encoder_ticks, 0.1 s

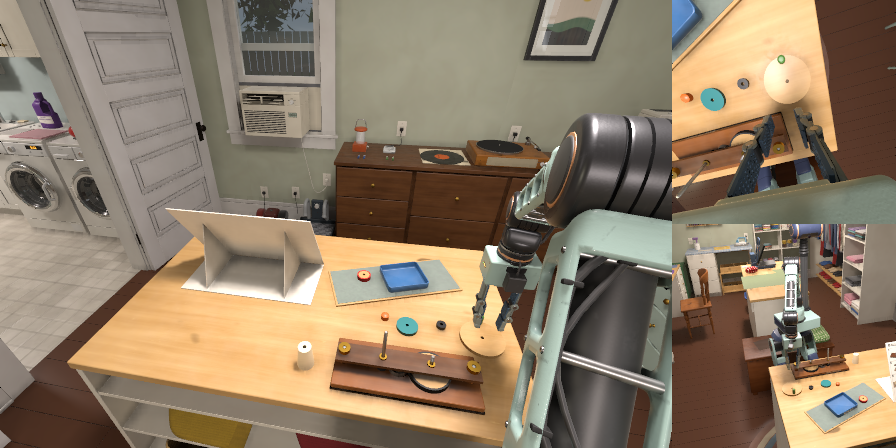R joints 28 31 0 95 0 54 -15, 488 -242 129, 0 0 -100, -23 -97 0, 38. Torso joints 384. Base. Camera 10 131 684, 85 -4 -52, -4 -100 0
2364,2405,2045,3129,2053,2660,1879,38,384,0,0,2048

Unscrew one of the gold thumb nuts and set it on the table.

2304,2380,1972,3166,2097,2654,2161,38,384,0,0,2048
